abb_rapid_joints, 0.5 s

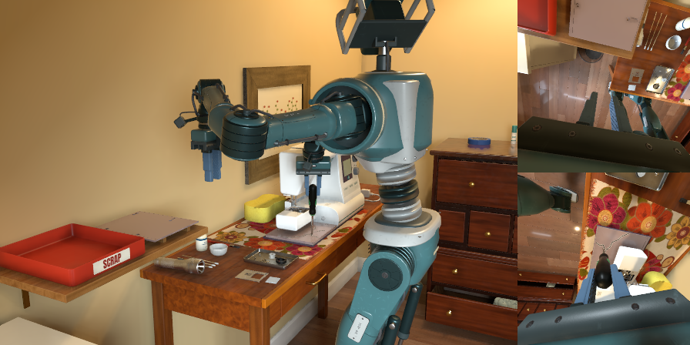R joints 92 39 -115 134 -111 87 163, 308 -174 949, 12 -24 -96, 90 43 0, 25. L joints 79 76 -66 123 95 -103 46, 357 328 1098, 0 0 -100, -1 -100 0, 23. Torso joints 471. Base. Camera -393 1389 1382, 49 -85 -21, -87 -50 -2
T_ROB_R: MoveAbsJ [91.9,38.5,-114.7,134.3,-110.6,87.0,163.4], vmax, fine, tool0;
T_ROB_R: g_MoveTo 25.3;
T_ROB_L: MoveAbsJ [79.1,76.4,-65.7,122.8,95.2,-102.8,46.0], vmax, fine, tool0;
T_ROB_L: g_MoveTo 23.3;
Set_torso [471.5];
Set_base [0.0,0.0,0.0];

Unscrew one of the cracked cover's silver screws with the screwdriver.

T_ROB_R: MoveAbsJ [91.4,38.4,-114.9,134.3,-111.2,87.0,163.7], vmax, fine, tool0;
T_ROB_R: g_MoveTo 0.3;
Set_base [-0.1,0.0,0.0];
